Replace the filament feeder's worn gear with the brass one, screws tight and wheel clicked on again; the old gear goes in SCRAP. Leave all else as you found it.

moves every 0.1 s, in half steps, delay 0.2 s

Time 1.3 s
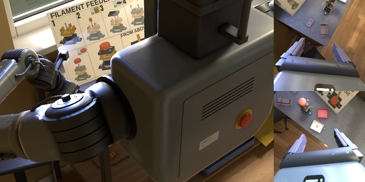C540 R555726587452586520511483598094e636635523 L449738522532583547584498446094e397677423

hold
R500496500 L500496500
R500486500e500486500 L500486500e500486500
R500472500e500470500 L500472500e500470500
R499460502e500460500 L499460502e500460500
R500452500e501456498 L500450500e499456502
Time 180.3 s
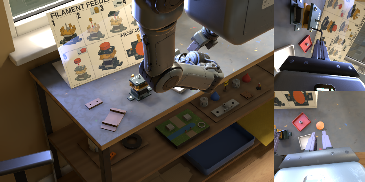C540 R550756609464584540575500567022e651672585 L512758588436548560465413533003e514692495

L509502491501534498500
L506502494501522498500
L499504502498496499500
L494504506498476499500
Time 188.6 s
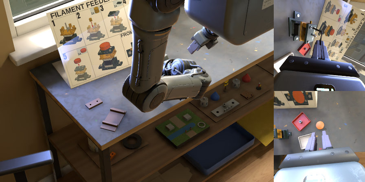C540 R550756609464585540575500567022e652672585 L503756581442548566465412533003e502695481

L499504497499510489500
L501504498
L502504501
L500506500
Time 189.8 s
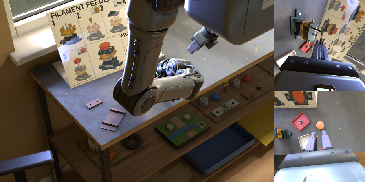C540 R550756609464585539575500567022e652672585 L503757581450552569461415536003e496695477

L500504500
L502504501
hold
hold
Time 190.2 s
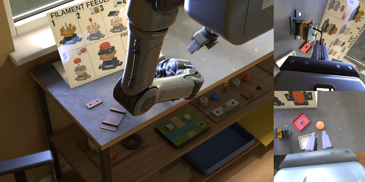C540 R550756609464585540575500567022e652672585 L503757581449552569462415536003e496695477

L501500498
L501498498
L500496500
R500500500 L499498502502500501500
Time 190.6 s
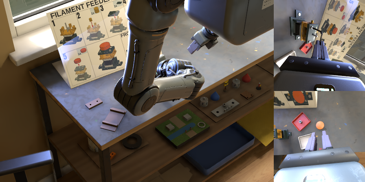C540 R550756609464585540575500567022e652672585 L503757581449552569462415536003e496695477

hold
L500504500
L502504501
L502504501
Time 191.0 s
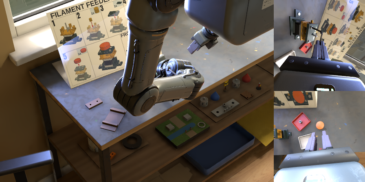C540 R550756609464585540575500567022e652672585 L503757581449552569462415535003e496695477

hold
hold
L506504496501516498500e463494485
L509504492501532498500
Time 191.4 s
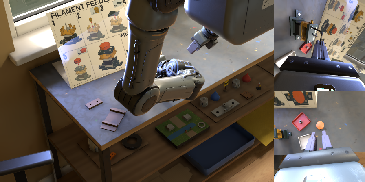C540 R550757609464585540575500567022e652672585 L503757581449551569462414536003e497695477

L506504487499536497500
L506506489499528497500
L501504498501504498500
L496504505499478497500
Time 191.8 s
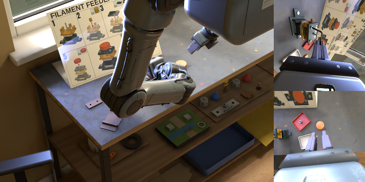C540 R550757609464585539575500567022e652672585 L504757580462551577469415542003e486693472

L496506507498472499500
L499506504500482500500
L501504496501502498500
L505504491499524496500
